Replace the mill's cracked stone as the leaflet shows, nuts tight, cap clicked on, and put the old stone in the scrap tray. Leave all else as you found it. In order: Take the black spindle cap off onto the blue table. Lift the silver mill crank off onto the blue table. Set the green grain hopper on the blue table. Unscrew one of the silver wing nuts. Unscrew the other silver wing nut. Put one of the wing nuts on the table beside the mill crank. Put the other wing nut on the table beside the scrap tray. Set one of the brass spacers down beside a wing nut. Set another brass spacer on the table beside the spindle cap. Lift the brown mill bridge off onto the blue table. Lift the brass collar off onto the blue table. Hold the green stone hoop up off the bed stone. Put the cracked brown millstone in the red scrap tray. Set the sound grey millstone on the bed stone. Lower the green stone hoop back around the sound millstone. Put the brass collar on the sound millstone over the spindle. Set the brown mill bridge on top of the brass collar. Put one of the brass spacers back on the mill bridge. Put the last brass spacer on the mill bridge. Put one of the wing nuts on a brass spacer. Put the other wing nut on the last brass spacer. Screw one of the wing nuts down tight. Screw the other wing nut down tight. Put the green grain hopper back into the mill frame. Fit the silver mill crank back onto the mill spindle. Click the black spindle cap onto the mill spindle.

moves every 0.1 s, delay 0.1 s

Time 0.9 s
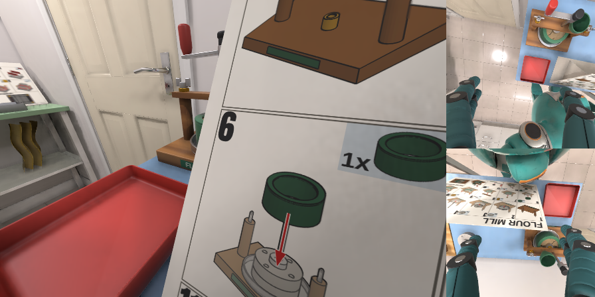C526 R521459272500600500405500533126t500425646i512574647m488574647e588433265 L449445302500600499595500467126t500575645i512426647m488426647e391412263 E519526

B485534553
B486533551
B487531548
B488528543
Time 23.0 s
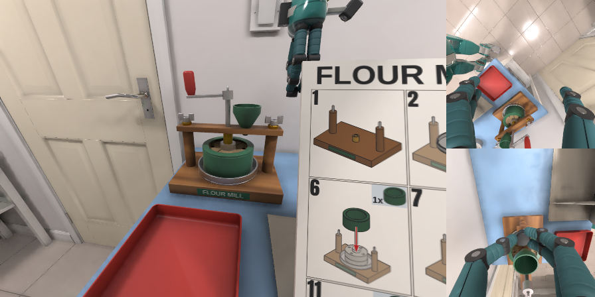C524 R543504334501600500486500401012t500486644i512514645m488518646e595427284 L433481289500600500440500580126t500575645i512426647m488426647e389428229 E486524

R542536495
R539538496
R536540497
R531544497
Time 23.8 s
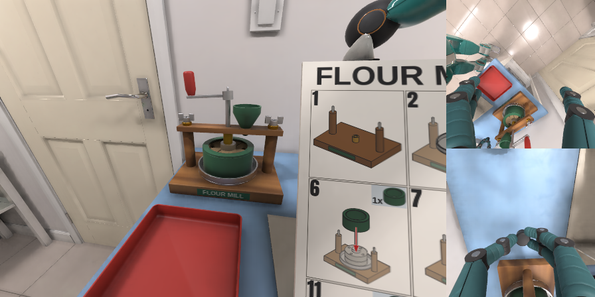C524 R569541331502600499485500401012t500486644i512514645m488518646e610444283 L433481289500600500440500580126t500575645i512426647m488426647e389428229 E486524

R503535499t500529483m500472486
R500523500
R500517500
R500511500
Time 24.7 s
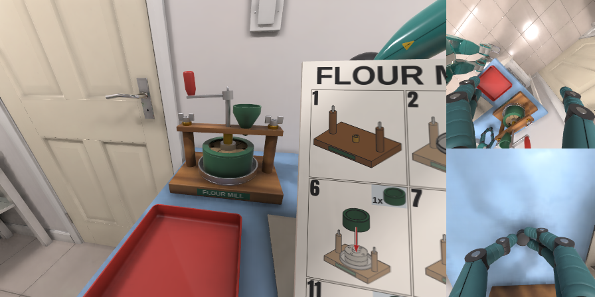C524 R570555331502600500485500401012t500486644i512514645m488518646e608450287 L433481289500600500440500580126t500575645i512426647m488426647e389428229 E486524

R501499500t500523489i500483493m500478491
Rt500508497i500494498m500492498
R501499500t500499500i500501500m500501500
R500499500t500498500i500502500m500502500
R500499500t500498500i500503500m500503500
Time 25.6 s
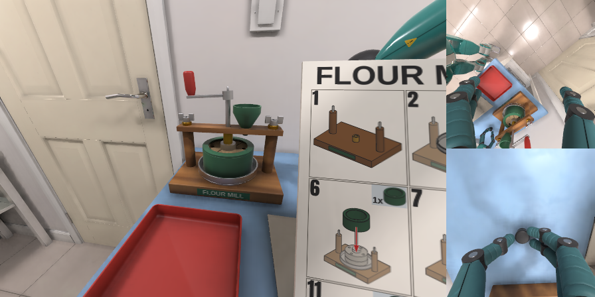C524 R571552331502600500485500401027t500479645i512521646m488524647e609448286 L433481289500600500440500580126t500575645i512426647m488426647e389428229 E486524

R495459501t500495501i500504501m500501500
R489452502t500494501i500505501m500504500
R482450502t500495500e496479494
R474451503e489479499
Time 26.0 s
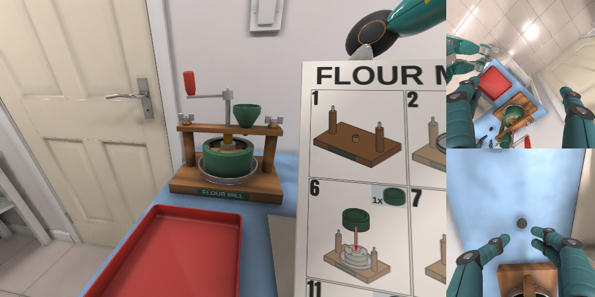C524 R567534332502600500485500401038t500472646i512527647m488527647e610441282 L433481289500600500440500580126t500575645i512426647m488426647e389428229 E486524

R469454503i500502500e484481503
R464458504e479484507
R460460505e475484508
R457464505e470485510
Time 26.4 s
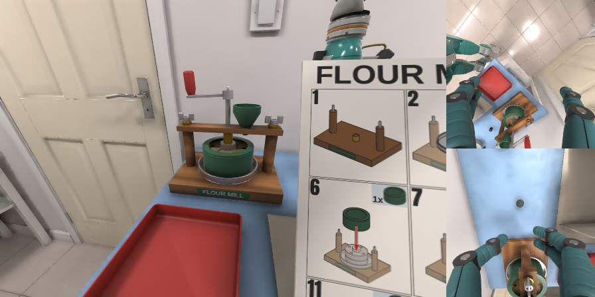C524 R553514333502600500485500401042t500470645i512529647m488529647e602433284 L433481289500600500440500580126t500575645i512426647m488426647e389428229 E486524

R454468504e466486511
R452472505
R451473506
R449476506
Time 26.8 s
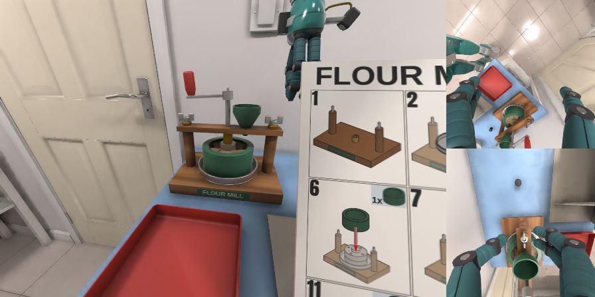C524 R533501335502600499485500401042t500470645i512529647m488529647e586428288 L433481289500600500440500580126t500575645i512426647m488426647e389428229 E486524

R449480505
R451487505
R456493505
R468501503
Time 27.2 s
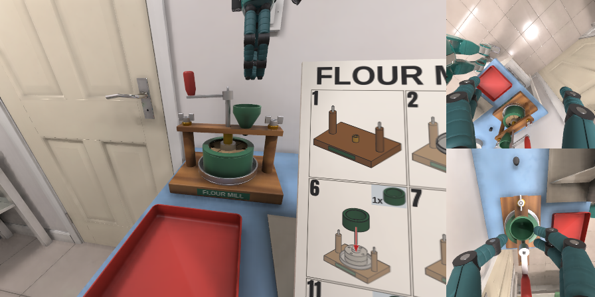C524 R512493337502600499486499401042t500470645i512529647m488529647e568428292 L433481289500600500440500580126t500575645i512426647m488426647e389428229 E486524

R482507502
R492509501
R497506501
R500503500
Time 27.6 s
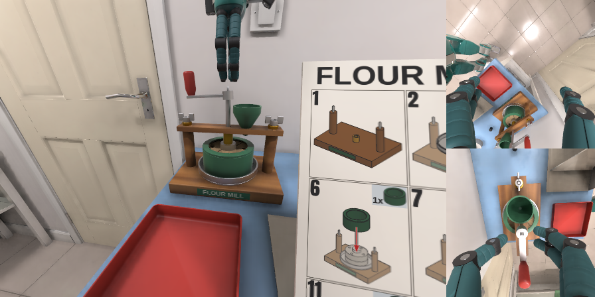C524 R504496337502600499485499401042t500470645i512529647m488529647e563430294 L433481289500600500440500580126t500575645i512426647m488426647e389428229 E486524

hold
hold
hold
R500506500
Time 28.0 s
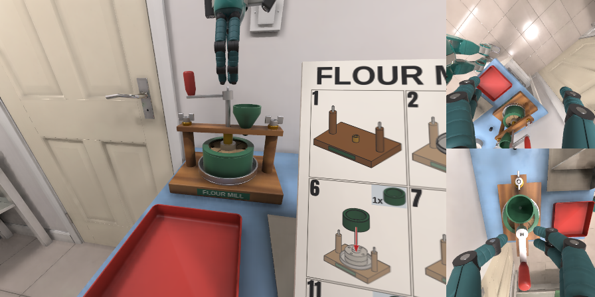C524 R504496337501600499485499401042t500470645i512529647m488529647e563430294 L433481289500600500440500580126t500575645i512426647m488426647e389428229 E486524

R499511499e498500500
R499515499
R499514499t500504500i500495500m500495500
R500513500i500494500
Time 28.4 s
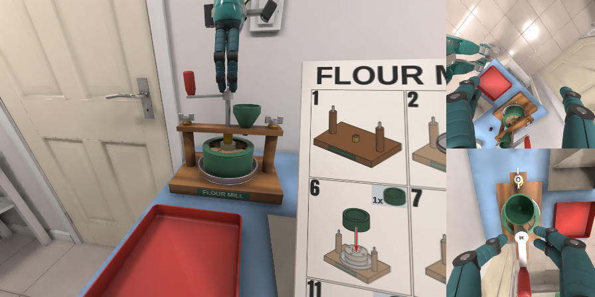C524 R504502337502600499485499401041t500470645i512528647m488529647e563431294 L433481289500600500440500580126t500575645i512426647m488426647e389428229 E486524

R500508500t500504500m500495500
Rt500504500i500494500m500494500
Rt500504500i500494500m500495500
R500500500t500504500i500494500m500494500
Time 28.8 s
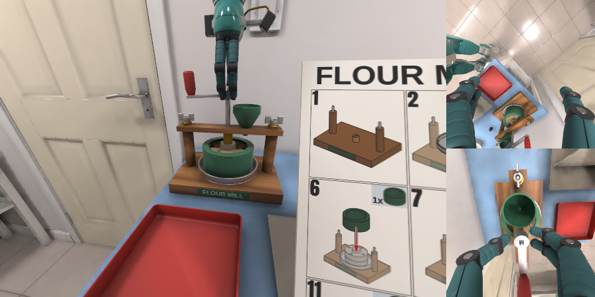C524 R504504337502600499485499401028t500476645i512521647m488522647e563431294 L433481289500600500440500580126t500575645i512426647m488426647e389428229 E486524

Rt500504501i500494500m500494500
Rt500504501i500494500m500494500
Rt500505500i500494500m500494500
Rt500506500i500494500m500494500
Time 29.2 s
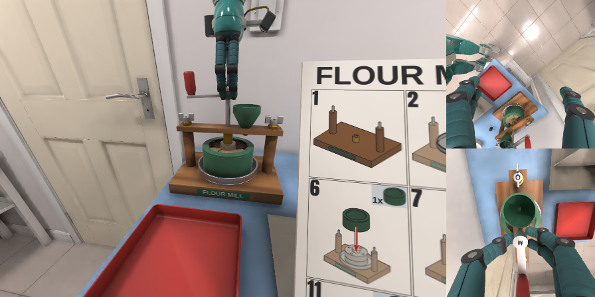C524 R504504337501600499485499401018t500480646i512514647m488516647e563431295 L433481289500600500440500580126t500575645i512426647m488426647e389428229 E486524

Rt500501499i500494499m500499499
Ri500494499
Rt500509497i500495498m500492497
Rt500523491i500487494m500482494
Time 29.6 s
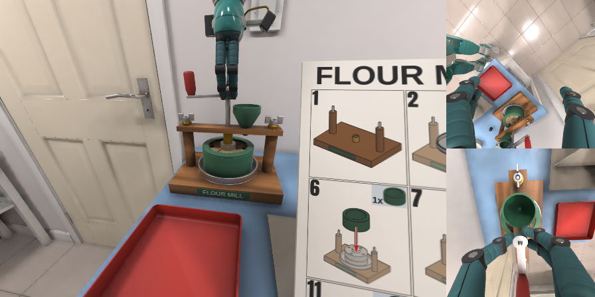C524 R504504337501600499485499401015t500480646i512510647m488516647e563431295 L433481289500600500440500580126t500575645i512426647m488426647e389428229 E486524

Rt500528487i500483492m500478491
R500497500
R500494500i500484492m500477490
R500489500t500526487i500483492m500476489
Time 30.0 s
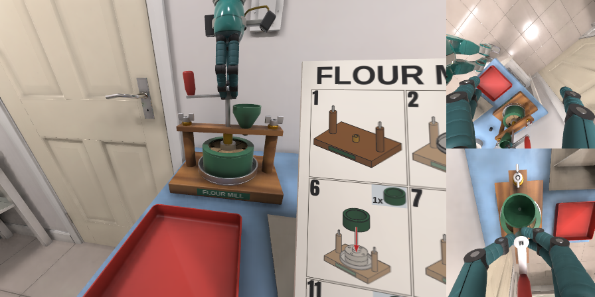C524 R504503337502600499485499401011t500484645i512509646m488516647e563431294 L433481289500600500440500580126t500575645i512426647m488426647e389428229 E486524

R499486500t500529484i500481490m500473487
R500483500t500531482i500479488m500471486
R500485500t500533481i500478488m500470485
R500488500t500532481
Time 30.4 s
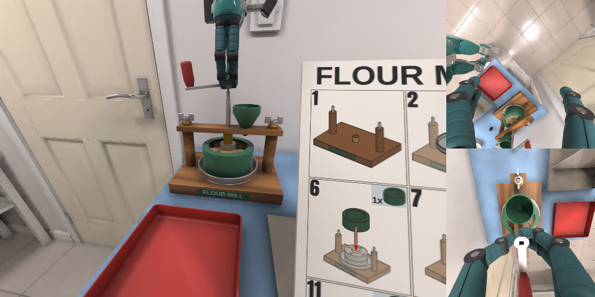C524 R504497337502600499485499401011t500484645i512508646m488516647e563429293 L433481289500600500440500580126t500575645i512426647m488426647e389428229 E486524

R499492500m500469484
hold
hold
hold
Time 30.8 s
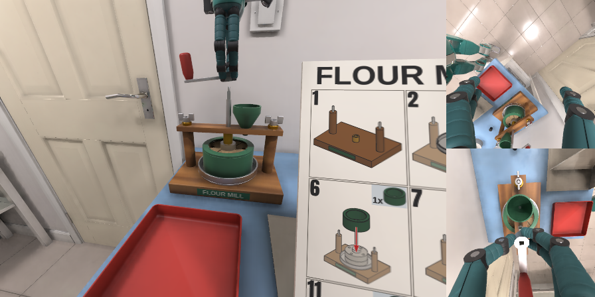C524 R504495337502600499486499401010t500484645i512508646m488516647e563428293 L433481289500600500440500580126t500575645i512426647m488426647e389428229 E486524

R503495501500501500500
R508490501
R520491503501502500500
R533497505500503500500
R544505507500503501500
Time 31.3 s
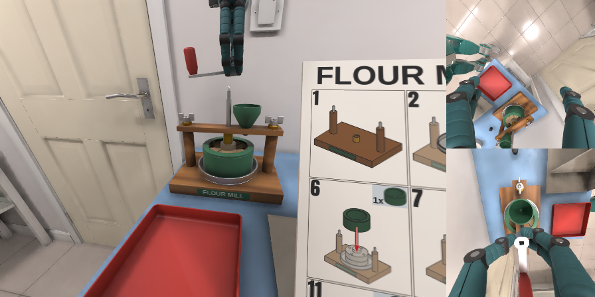C524 R510492338502600500483500401010t500484645i512508646m488516647e569427292 L433481289500600500440500580126t500575645i512426647m488426647e389428229 E486524

R550511508500504501500
R551516507500504500500
R549519507500504500500
R547521507500503500500e530507494
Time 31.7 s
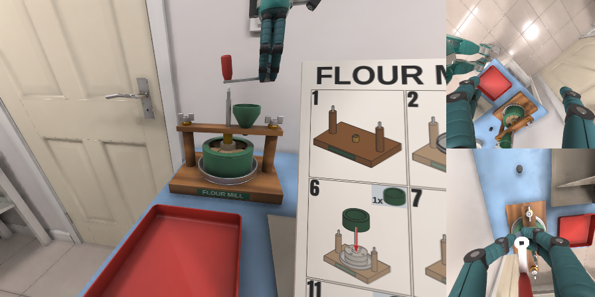C524 R531497341501600500478500402010t500484645i512508646m488516647e585429290 L433481289500600500440500580126t500575645i512426647m488426647e389428229 E486524

R548523507500503500500
R546525507500504500500
R546527507500504500500
R544530506500504500500
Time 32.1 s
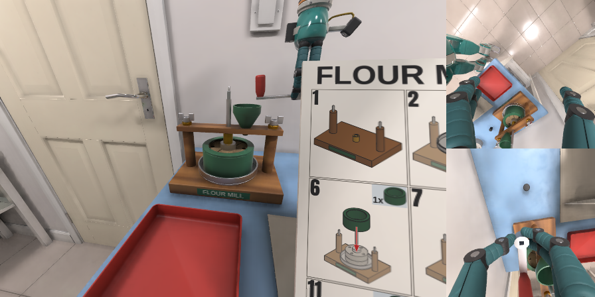C524 R551508344501600499472500404010t500484645i512508646m488516647e597434287 L433481289500600500440500580126t500575645i512426647m488426647e389428229 E486524

R541532506500503500500
R539535506500503500500
R536538505501504500500
R532542505501504500500e509516501
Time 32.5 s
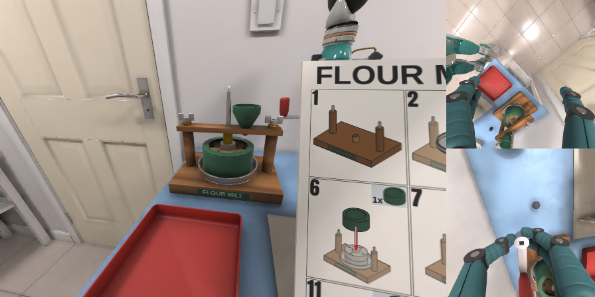C524 R569522347501600499468500405010t500484645i512508646m488516647e605442286 L433481289500600500440500580126t500575645i512426647m488426647e389428229 E486524

R527544504500504500500e504518504
R520547502500504500500e501521506
R514546502501503500500e499521507
R507541501501502500500
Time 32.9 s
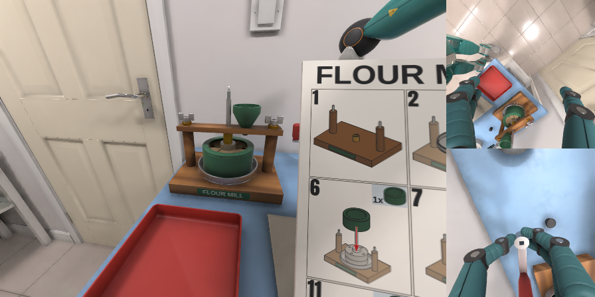C524 R579542349501600499462500408010t500484645i512508646m488516647e605450289 L433481289500600500440500580126t500575645i512426647m488426647e389428229 E486524

R503532500
R500520501
R500515500
R500510500
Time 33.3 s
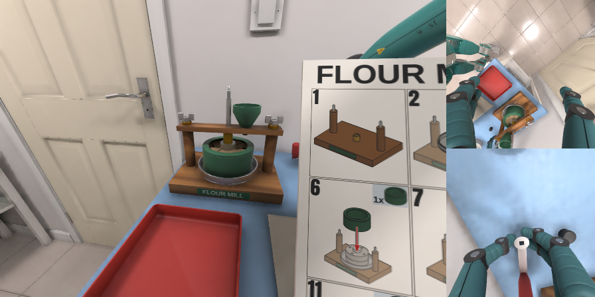C524 R580554349502600500461500408010t500484645i512508646m488516647e604456291 L433481289500600500440500580126t500575645i512426647m488426647e389428229 E486524

R500506500
R500502500
Rt500531482m500468483
hold
hold
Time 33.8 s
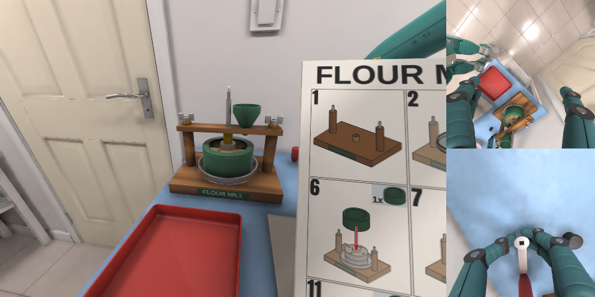C524 R580557349501600500461501408010t500484645i512508646m488516647e603457292 L433481289500600500440500580126t500575645i512426647m488426647e389428229 E486524

R501500500t500517493i500488495m500483493
R501499500t500501500i500499500m500499500
Rt500499500i500501500m500501500
R501499500t500498500i500503500m500502500
Rt500497499i500504499m500503499
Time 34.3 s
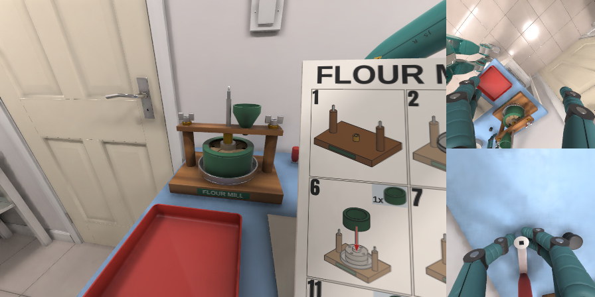C524 R581556349501600500461500408015t500482646i512509646m488518648e604457291 L433481289500600500440500580126t500575645i512426647m488426647e389428229 E486524

R500498500t500494499i500512500m500505499
R499493500t500494500m500505499
R499486500t500497501m500503500
R499477500t500500501
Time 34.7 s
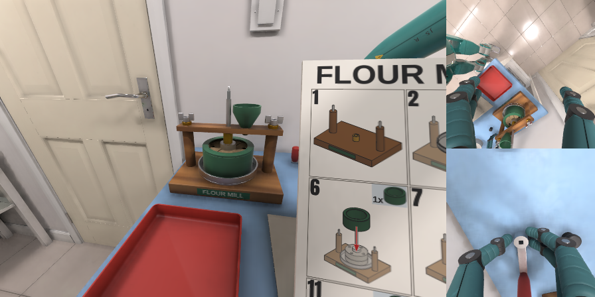C524 R581554349502600500461501408028t500476645i512520646m488523647e604455291 L433481289500600500440500580126t500575645i512426647m488426647e389428229 E486524

R499470500500499500500m500499500
R495461499499498500500t500501500
R489455498499496500500t500496500i500505501m500503500
R481452497500496500500t500487500i500513500m500512500e498476493
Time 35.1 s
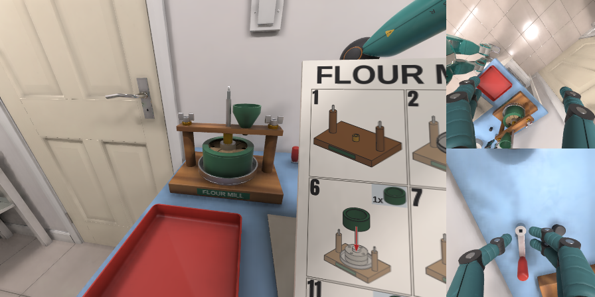C524 R579540349501600500463500407028t500477646i512522646m488523647e606447287 L433481289500600500440500580126t500575645i512426647m488426647e389428229 E486524

R476455495500496500500t500480500i500521500m500520500e494476495
R470459494499496500500t500479500i500522500m500522500
R466464493499496500500
R462466493500496500500
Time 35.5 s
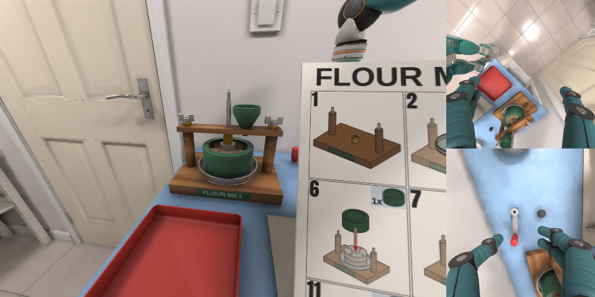C524 R568521346501600500469500405069t500456646i512543647m488543647e603439286 L433481289500600499440501580126t500575645i512426647m488426647e389428229 E486524

R459469492500496500500
R456473492499496500500
R454476491499496500500
R453479491500496500500
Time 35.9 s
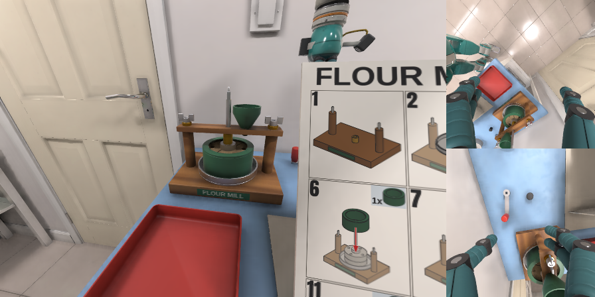C524 R550509343502600499475500403078t500452646i512548647m488548647e595433288 L433481289500600500440500580126t500575645i512426647m488426647e389428229 E486524

R453482490500496500500e472488506
R451485490500496500500e468489506
R452489491500496500500e467493507
R456495492500496500500e470496506
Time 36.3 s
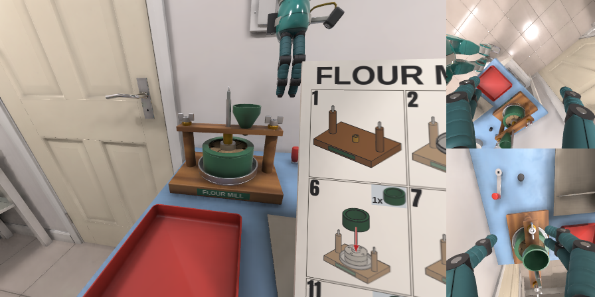C524 R529501338502600500480500402079t500452646i512548647m488548647e582429290 L433481289500600500440500580126t500575645i512426647m488426647e389428229 E486524

R464503493500497500500
R476506495500498501500
R487507497
R495508499500499500500
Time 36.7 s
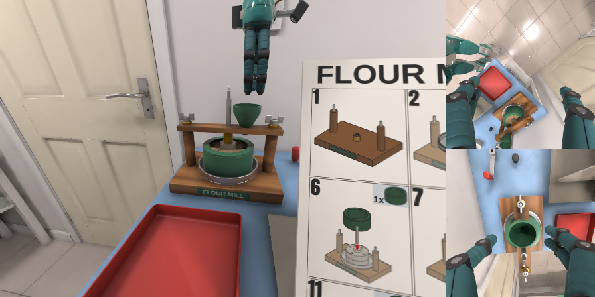C524 R516502336502600500485500401079t500452646i512548647m488548647e574429292 L433481289500600500440500580126t500575645i512426647m488426647e389428229 E486524

R498506500
R500504500
hold
hold
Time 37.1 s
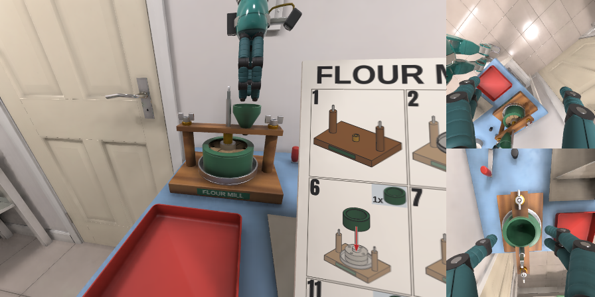C524 R515504335502600500485500401079t500452646i512548647m488548647e573430293 L433481289500600500440500580126t500575645i512426647m488426647e389428229 E486524

hold
R500505501
R499511501
R499515501
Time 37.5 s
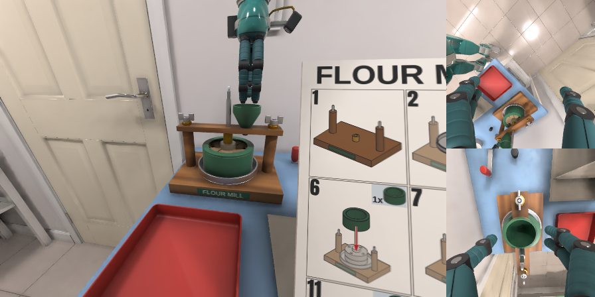C524 R515506336502600500485500401079t500452646i512548647m488548647e573431294 L433481289500600500440500580126t500575645i512426647m488426647e389428229 E486524

R500515500t500505500i500496500m500497500
R500512500m500496500
R500507500i500495500
R500503500i500495500m500496500
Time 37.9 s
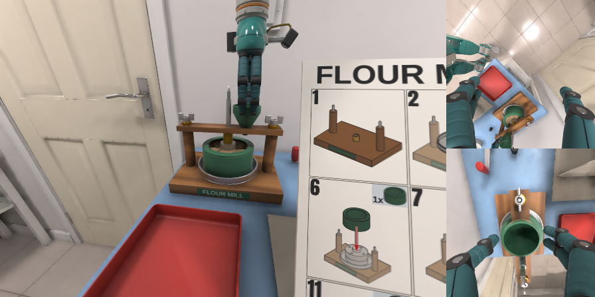C524 R515511336502600500485500401071t500456646i512544647m488545647e573433295 L433481289500600500440500580126t500575645i512426647m488426647e389428229 E486524

Rt500504500i500495500m500495500
Ri500495500
Rt500504500i500495500m500495500
Rt500505500i500495500m500495500
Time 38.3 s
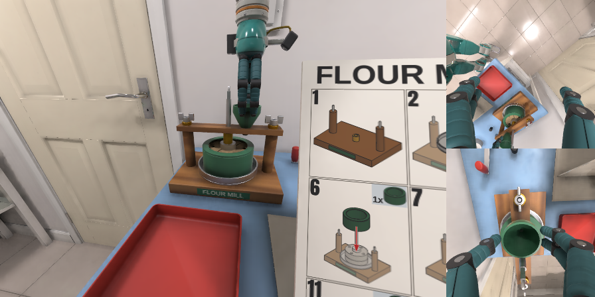C524 R515512336502600500485500401062t500460646i512539647m488540647e573433295 L433481289500600500440500580126t500575645i512426647m488426647e389428229 E486524

Rt500505500i500495500m500495500
Rt500505500i500495500m500495500
Rt500503499i500498499m500498499
Rt500508498i500494499m500494499
R500499500t500513497i500491498m500491498
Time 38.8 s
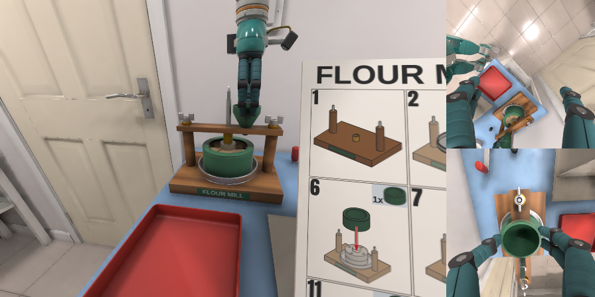C524 R515512336502600500485500401057t500462646i512536647m488537647e573433295 L433481289500600500440500580126t500575645i512426647m488426647e389428229 E486524

R500495500t500514497i500490498m500490498
R500491500t500514497i500489498m500488498
R500487500
R500485500
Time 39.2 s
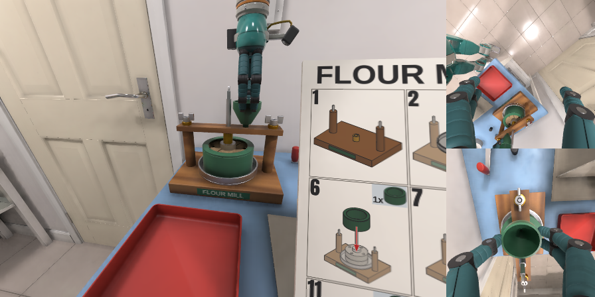C524 R515508336502600500485500401055t500463645i512535646m488537646e573432294 L433481289500600500440500580126t500575645i512426647m488426647e389428229 E486524

R500487500t500514498
R499491500
R499495500
hold
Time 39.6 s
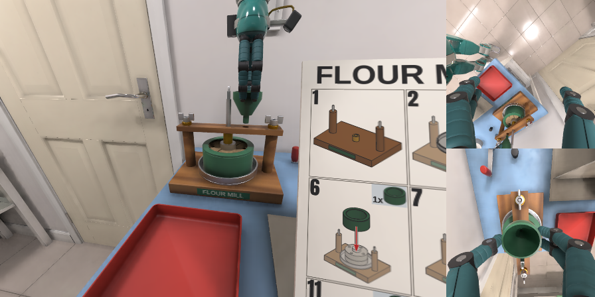C524 R515504336502600500485500401055t500463645i512535646m488537646e573430293 L433481289500600500440500580126t500575645i512426647m488426647e389428229 E486524

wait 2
R503495502 L505504504501500499500t500492500i500509500m500509500
R508491505 L511510508503500497500t500488500i500512500m500512500
R519492511 L519518515505500494500t500489500i500511500m500511500
R531497516 L526524521507501491500t500491500i500511500m500511500
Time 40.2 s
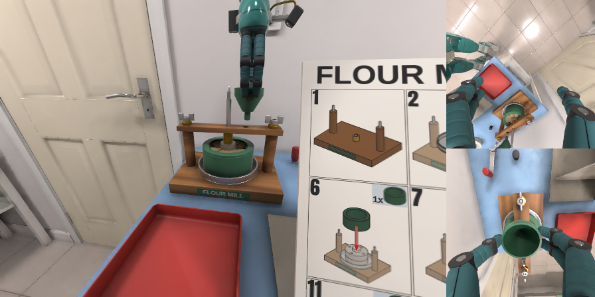C524 R517502337502600500485500401055t500463645i512535646m488537646e575430293 L436484292503600502440500580113t500566646i512436647m488436647e389430232 E486524

R542504519e523504497 L532529526508501489500t500493500i500511500m500511500
R547509519e525506496 L534531528509500488500t500494500i500511500m500511500
R549513515e528509496 L534531528509500487500t500494500i500511500m500511500
R549515512e529509494 L533529527509501488500t500494500i500511500m500511500
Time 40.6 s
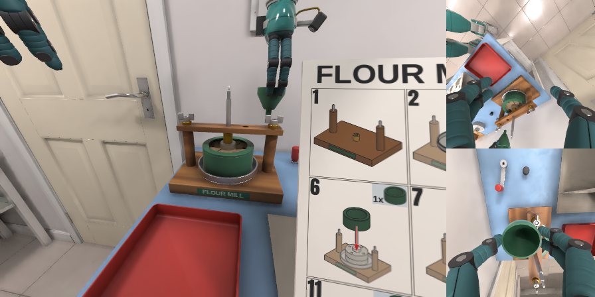C524 R535504345502600500485500401055t500463645i512535646m488537646e586433291 L450497303519597514441500580092t500557646i512448647m488448647e391437239 E486524

R549520508e528511494 L527527522507500490500t500493500i500511500m500511500
R549519506e528510492 L521519517506500492500t500492500i500511500m500511500
R549520502e529510490 L514512511505500494500t500491500i500505500m500505500
R549523499e528511490 L508509507t500491500i500505500m500505500
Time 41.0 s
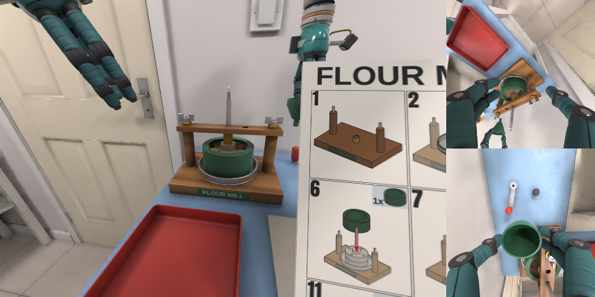C524 R556512348502600500485500401055t500463645i512535646m488537646e598438288 L461507312532592522441501581071t500549646i512461647m488461647e392443244 E486524

R548523497e527510488 L504504503501500498500t500491500
R547522495e526509487 L502500502501500499500t500501500i500501500m500501500
R546524491e526511486 L500499500t500493499i500508499m500508499
R544528488e524511486 Lt500497500i500501500m500501500
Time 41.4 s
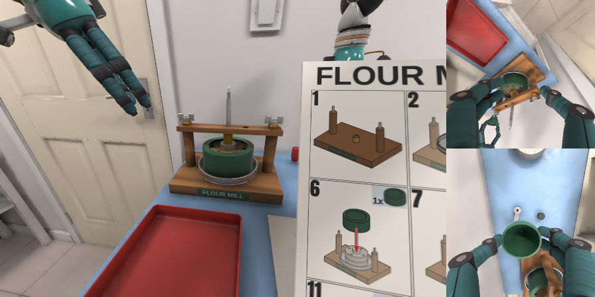C524 R577522347502600500485500401055t500463645i512535646m488537646e610442283 L463508313534591524441501581061t500542646i512464647m488464647e392444245 E486524

R540527488 Lt500491499i500506499m500506499
R534531487 Lt500498500i500497500m500497500
R522529491
R510525495
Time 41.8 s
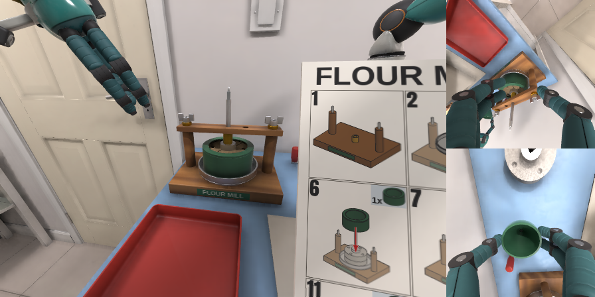C524 R593535342502600500485500401055t500463645i512535646m488537646e617446278 L463508313534591524441501581051t500535645i512467646m488467646e392444245 E486524

R503520498
R500515499
R500509500
R500506500
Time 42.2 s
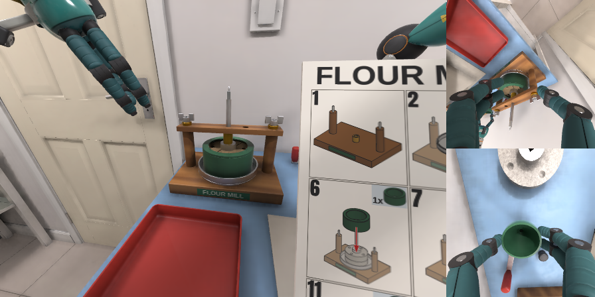C524 R594543341502600500485500401055t500463645i512535646m488537646e617449279 L463508313534591524441501581054t500536646i512465646m488465646e392444245 E486524

hold
hold
hold
R501500501t500507499i500494499m500494499 L504499505499500502500
